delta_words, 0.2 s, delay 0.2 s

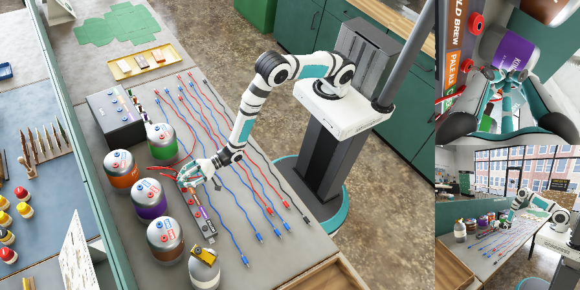R -152 1176 758, -86 21 -46, -38 -86 32, 10, tips 0 -13 147, 5 -3 143, 9 8 147, -9 10 147, -13 -2 146. Base. Camera 1285, 0 78 63, 100 0 0

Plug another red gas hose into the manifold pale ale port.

R right 2 down 9 away 1 close 10t500505497i501501500m493496496r506495496l505499498
